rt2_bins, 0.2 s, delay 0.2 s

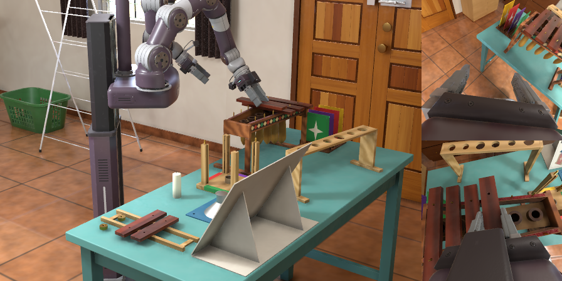R 473 -63 248, 52 -45 -72, -64 -77 1, 39. L 267 298 259, 75 -9 -65, -9 -99 4, 94. Base. Camera 181 -2515 926, 4 95 -32, 100 -4 0

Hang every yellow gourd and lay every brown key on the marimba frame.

0 127 127 124 128 128 130 173 128 128 128 128 128 128 0 128 128 128
